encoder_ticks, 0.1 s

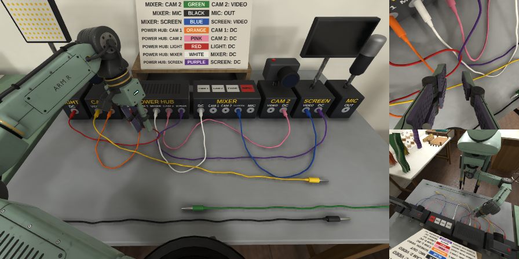R joints -76 98 76 100 -115 -100 1, 656 156 910, -8 -23 -97, -48 -84 24, 26. Torso joints 591. Base. Head 0 46. Camera 236 0 1322, 70 0 -72, 0 -100 0
1183,3159,2915,3187,744,912,2057,26,591,0,0,2048,2047,2570

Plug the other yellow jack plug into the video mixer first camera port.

1210,3166,2904,3267,729,932,2021,26,591,0,0,2048,2046,2569
